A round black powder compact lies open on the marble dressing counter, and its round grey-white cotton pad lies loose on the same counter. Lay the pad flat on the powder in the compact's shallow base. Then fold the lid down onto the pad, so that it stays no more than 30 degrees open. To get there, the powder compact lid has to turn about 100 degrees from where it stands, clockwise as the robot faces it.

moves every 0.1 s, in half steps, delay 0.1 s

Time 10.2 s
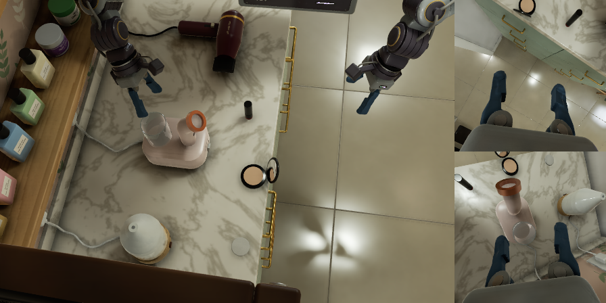C567 R440735380529587460477465409072e464661433 L556739383461591486483508598072e628680421

hold
R516498499500496500500
R540498499500492500500
R573494497500486500500
R599494499500480500500
R617492497500476500500
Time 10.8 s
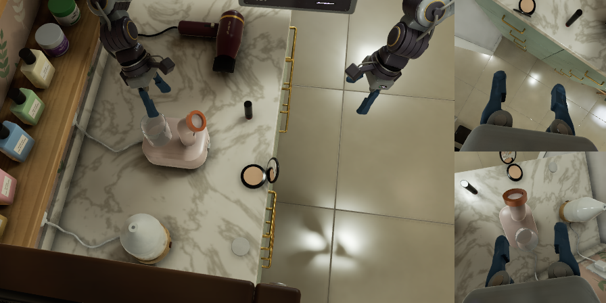C567 R448734379531587461482465408072e468660433 L556739383461591486483508598072e628680421

R628490498500474500500
R631490497500474500500e559492526
R631490497502472498500e541486537
R628490498500474498500e518482544
R622490499500474498500e503482540
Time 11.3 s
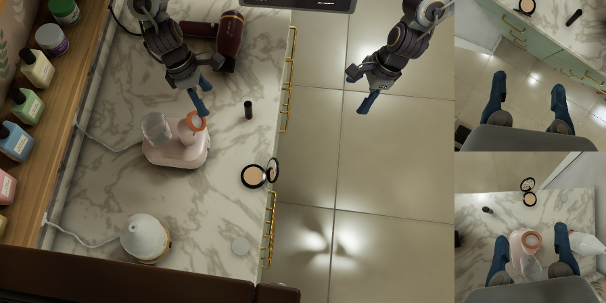C567 R472732378536587467498465406072e482658438 L556739383461591486483508598072e628680421

R604490500500478500500e494484534
R581492500500482500500e488488522
R553494499e488492512
hold
R510498498
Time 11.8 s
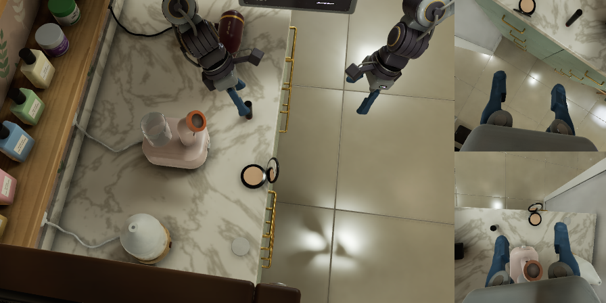C567 R493731378541587473512466407072e482655444 L556739383461591486483508598072e628680421

R502498500
hold
hold
R500500500 B500501496
B501502486
B502504471
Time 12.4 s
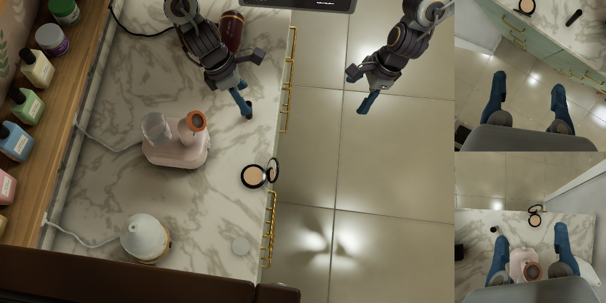C567 R494731378541587473512466407072e482655445 L556739383461591486483508598072e628680421

B503506457
B503507445
B503509436
B504510429
B505510425
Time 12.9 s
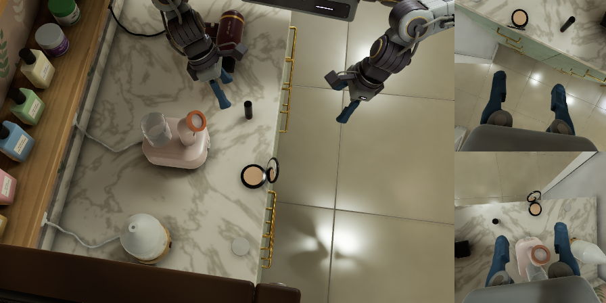C567 R482731383536587467496465406072e481655451 L544739378459591493500508600072e621680403

B505510424
B504510427
B504510432
B504508440
B503507450
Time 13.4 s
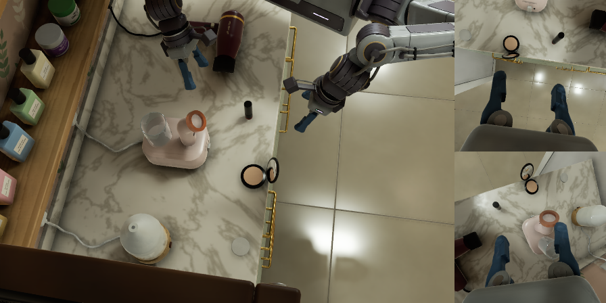C567 R466731395526587458472465411072e482655461 L524739374459591504526508596072e605680378

B502505463
B501503477
B501501491
hold
hold
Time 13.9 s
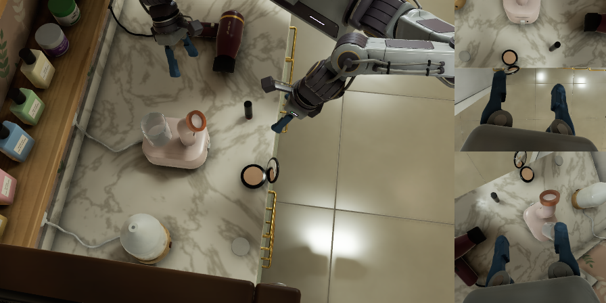C567 R459731402521587455461465415072e484655465 L514739374459591509538508592072e595680368

hold
L499502496500498500500
L492514479500488500500
L482530458502474502500
L472548434502460502500
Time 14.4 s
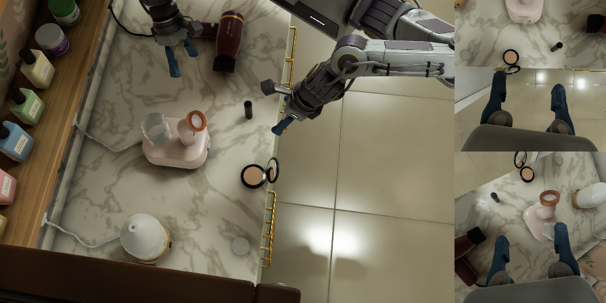C567 R459731402521587455461466415072e484655465 L514741372459591507534508594072e595680367

L465558417502450502496
L463566405502444502500
L462568401503440504495
L462570401503440504500
L462570401501440504500
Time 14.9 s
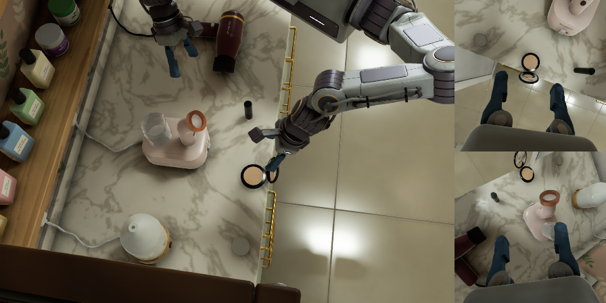C567 R459731402521587455461466415072e484655465 L506754353458591494497505600067e586683362

L462570401501440504500
L462568401501440504497
L462568401501440504500
L462568401501440504500
L462568403501442504500
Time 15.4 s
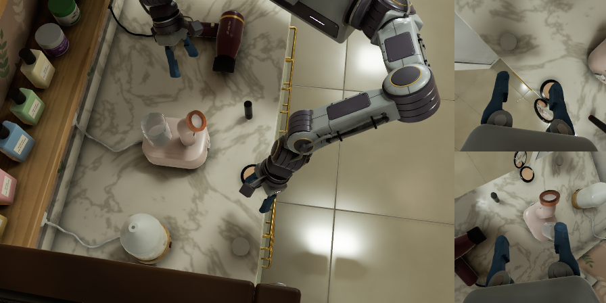C567 R459731402521587455461466415072e484655465 L498769332463590479454502589064e571690358

L466564411501444504500
L471552426500454502500
L478538445500466502500
L486522468498480502500
hold
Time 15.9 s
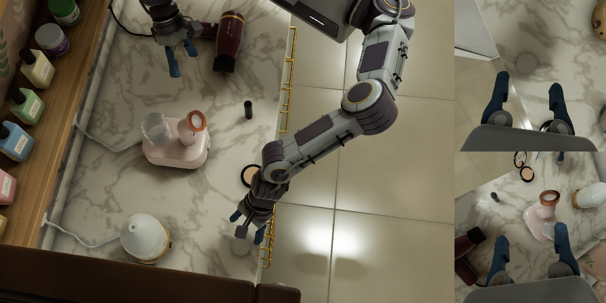C567 R459731402521587455461466415072e484655465 L491781315471590469427500568064e554702357

L497502496498496500500
hold
hold
L494518491
L491538481
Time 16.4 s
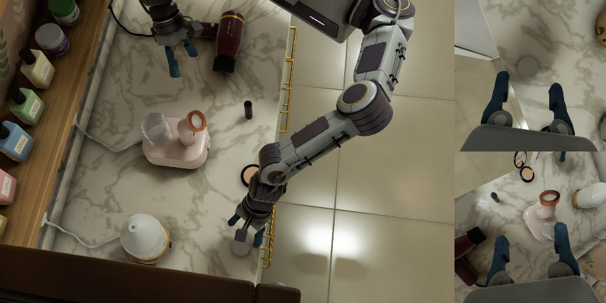C567 R459731402521587455461466415072e484655465 L491781314471590467425500566064e552703357

L486552476
L484554477
L484548478
L487542482
L492528487
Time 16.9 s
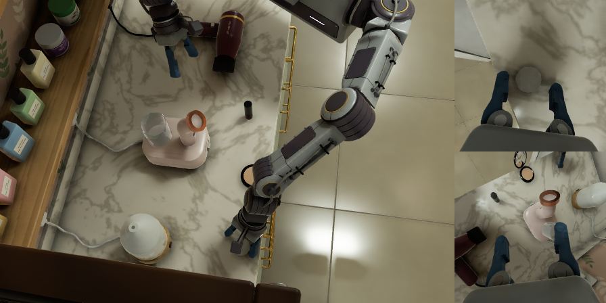C567 R459731402521587455461466415072e484655465 L488792310472590467425500566064e546712358

L495518493
L497508496
hold
hold
L500500500500500502479
hold
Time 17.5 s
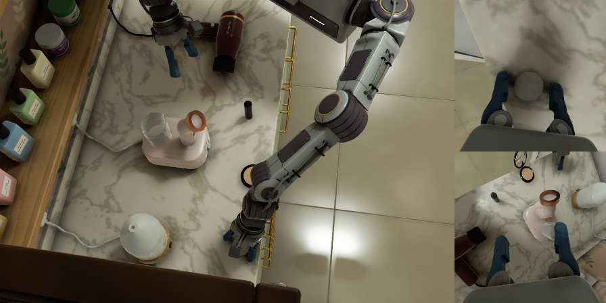C567 R459731402521587455461466415072e484655465 L487795308471590467425500566064e543716360

hold
L498500500500500500500
hold
hold
L500502500500500500496
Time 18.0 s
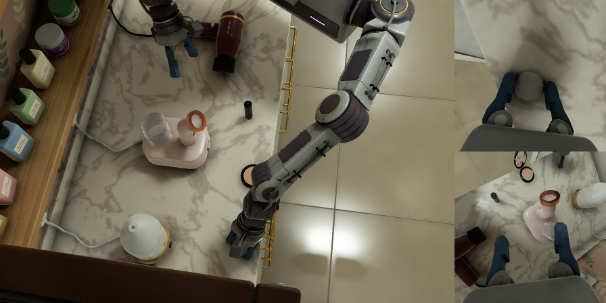C567 R459731402521587455461466415072e484655465 L487795308471590467425500566046e543716359

hold
hold
hold
L506478513
L515456526
L523440549
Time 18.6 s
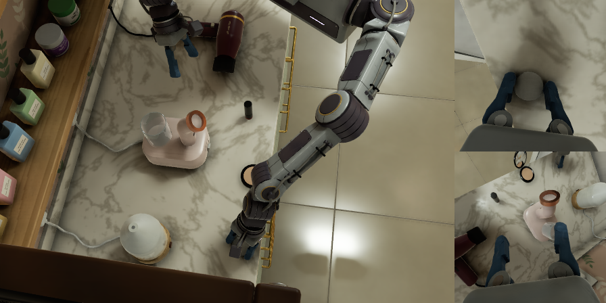C567 R459731402521587455461466415072e484655465 L487794309471590467425500566045e544715359

L527444570
L524460599
L523480616
L519494627
L519500631
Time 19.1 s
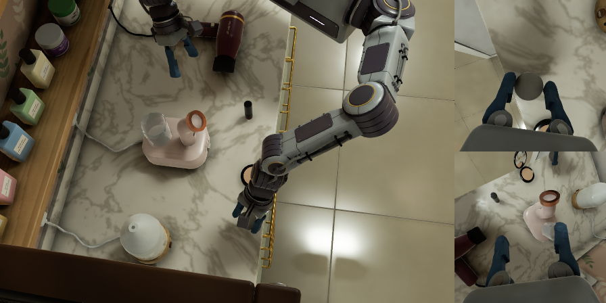C567 R459731402521587455461466415072e484655465 L492784322471589466425500566045e556702356

L517500629
L518500623
L514502603
L510502579
L506502548
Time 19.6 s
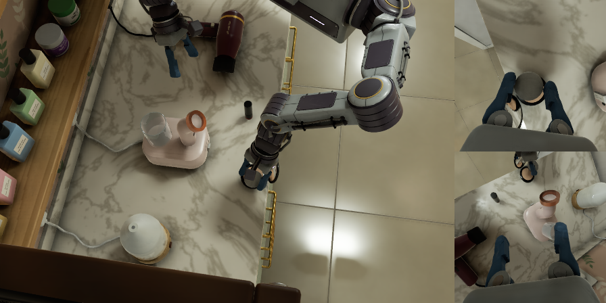C567 R459731402521587455461466414072e484655465 L496784352471590467425500566045e556698357

hold
L501500506
hold
hold
L497516494
L494532489
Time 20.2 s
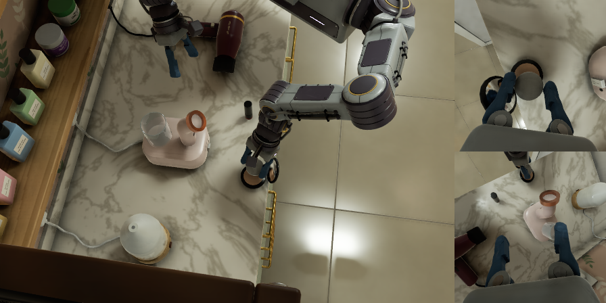C567 R459731402521587455461466415072e484655465 L497784358471590467425500566045e553698358

L493542485
L493536485
L496526491
L497514494
L498508498
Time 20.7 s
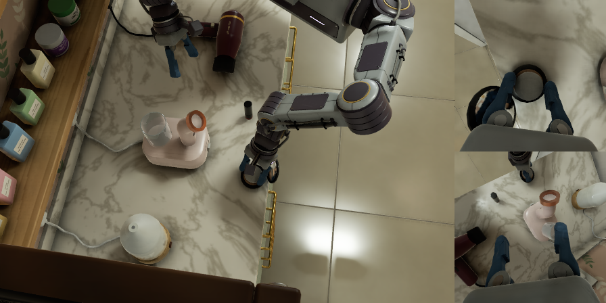C567 R459731402521587455461466415072e484655465 L495791355471590467425500566045e552703357

L500502500500500500510
L500500500500500500508
hold
L500500500
hold
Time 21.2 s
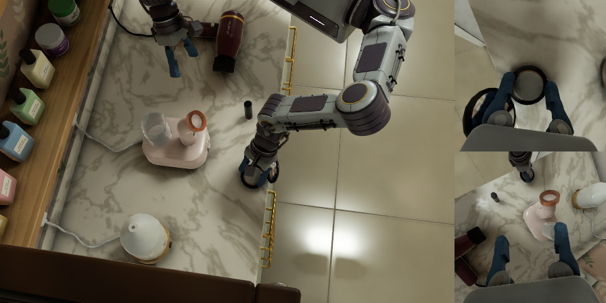C567 R459731402521587455461466415072e484655465 L495792355471590467425500566052e552703357

hold
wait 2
L505474507
L511446514500500500484
L520418523e536464498
L531412523500502500475e562502483
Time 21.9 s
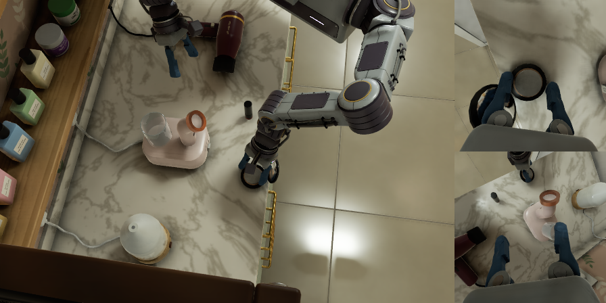C567 R459731402521587455461466415072e484655465 L496788356471590467425500566053e553701357

L551428511498512502500e595524475
L570456494496524503479
L588482482495534505500
L593496477495536505492
L586504481495532505500
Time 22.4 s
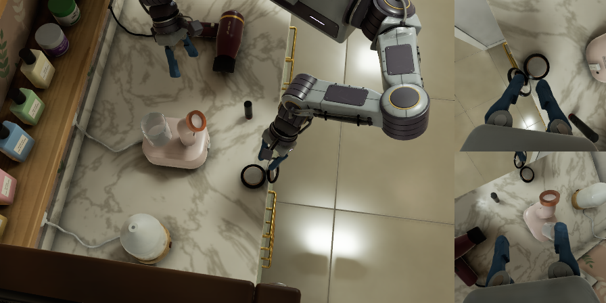C567 R459731402521587455461465415072e484655465 L505775358467589469431500572020e573702354

L566504484495526505500
L539504491497516505500
hold
hold
hold
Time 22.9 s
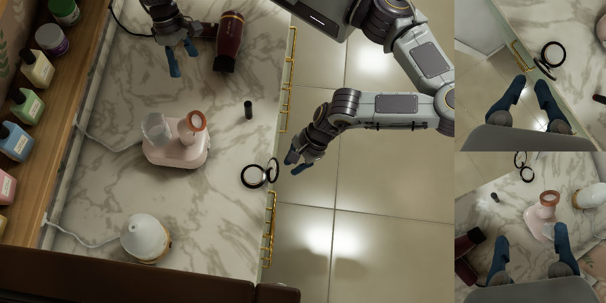C567 R459731402521587455461466415072e484655465 L521775354457586473447500585015e597708358

hold
L500512500502500498500
L500526498
L493536497
L487536498
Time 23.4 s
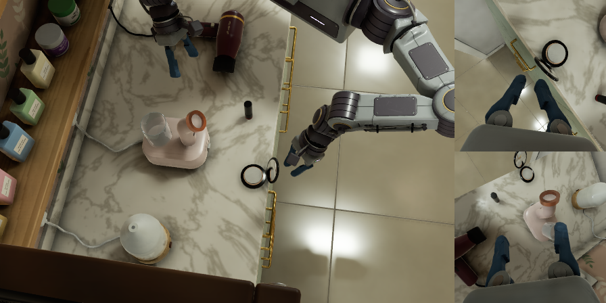C567 R459731402521587455461466415072e484655465 L520778354458587474447500585015e596708357

L482522499
L480506500
L480492500
L477486498
L475484498
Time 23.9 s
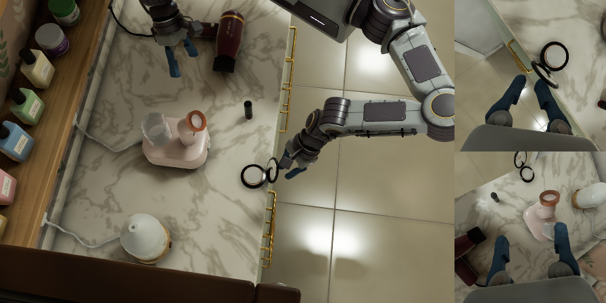C567 R459731402521587455461466415072e484655465 L516781354458587474447500585015e591709356

L473486497
L471488499
L469490499
L469492497
L469496497
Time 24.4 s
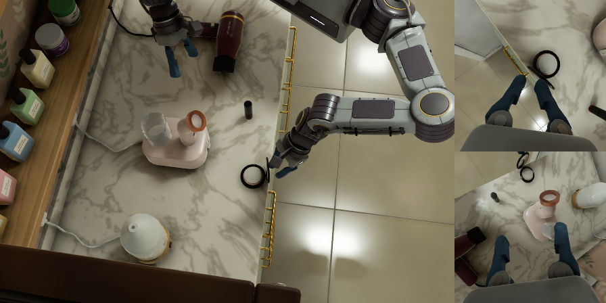C567 R459731402521587455461466415072e484655465 L510778353458587474447500585015e585707354

L467500498
L465504498
L463508498
L463512498e465514496
L465518498e463518496
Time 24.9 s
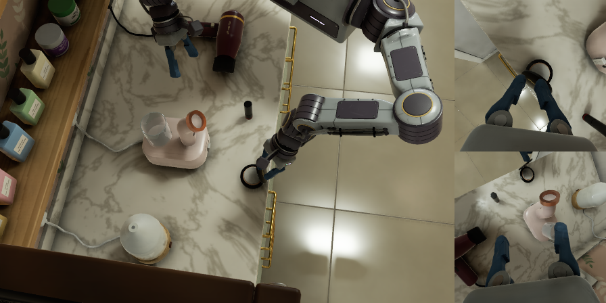C567 R459731402521587455461466415072e484655465 L504779353458587474447500585015e577706353

L467520498e467516498
L471522497e471512499
L473524499e469512499
L480524500
L484520501
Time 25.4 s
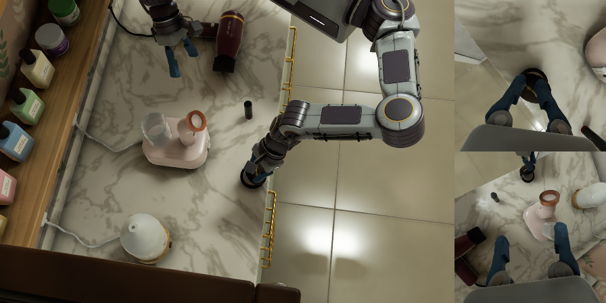C567 R459731402521587455461466415072e484655465 L496784352458587474447500585015e570709353

L490514500
L494512499
L494508499
L496508499
hold
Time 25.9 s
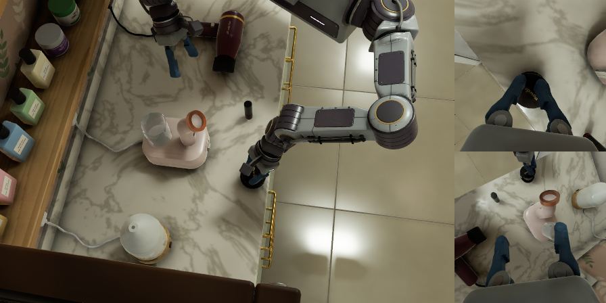C567 R459731402521587455461466415072e484655465 L494787352458587474447500585015e567711353

hold
hold
hold
hold
L507474505500502500513
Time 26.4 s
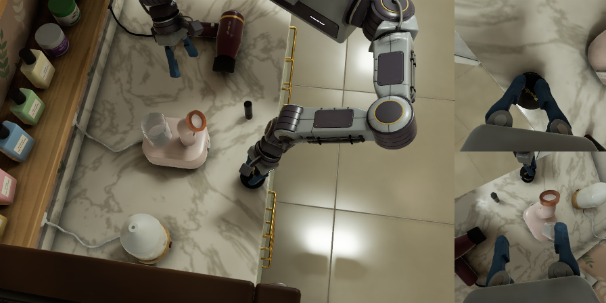C567 R459731402521587455461466415072e484655465 L494787352458587474447500585015e566711353

L519446513500502500531
L536420522
L552412531500500500540
L562410538500500500540
L564414539500498498540
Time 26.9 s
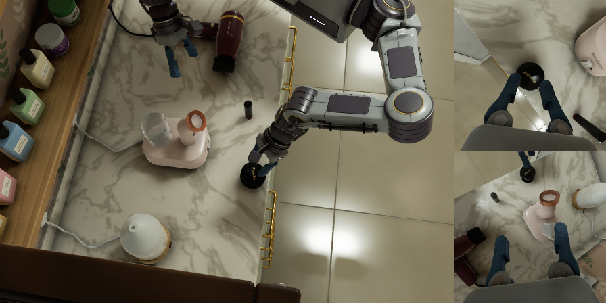C567 R459731402521587455461466415072e484655465 L499776356457587474448500585031e573705353

L557426535500498498532
L545444526
L527466515
hold
hold
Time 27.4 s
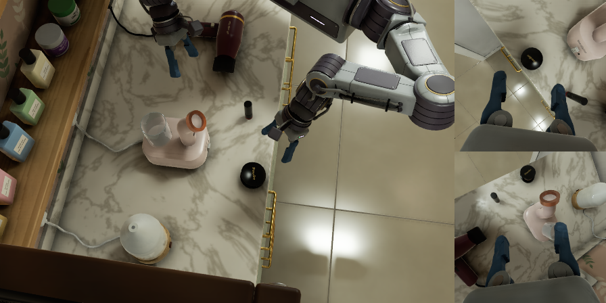C567 R459731402521587455461466415072e484655465 L511761363458587473447500585072e583696356

hold
hold
hold
hold
hold
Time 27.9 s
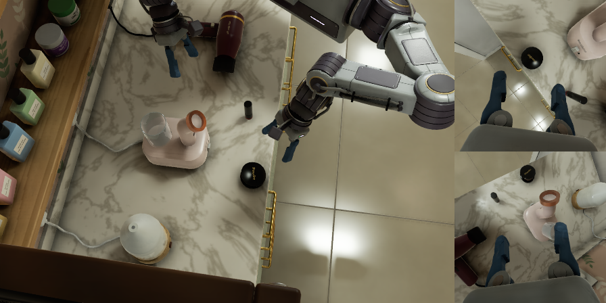C567 R459731402521587455461466415072e484655465 L511760363458587474447500585072e583696356

hold
hold
hold
hold
hold
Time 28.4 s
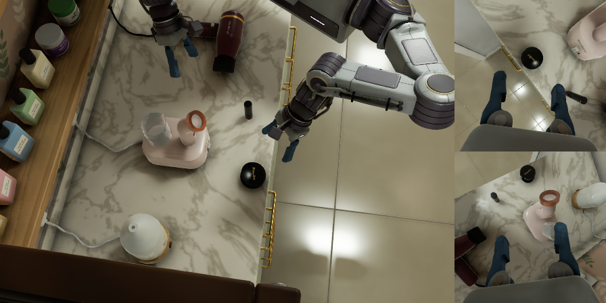C567 R459731402521587455461466415072e484655465 L511760363458587474447500585072e583696356

done
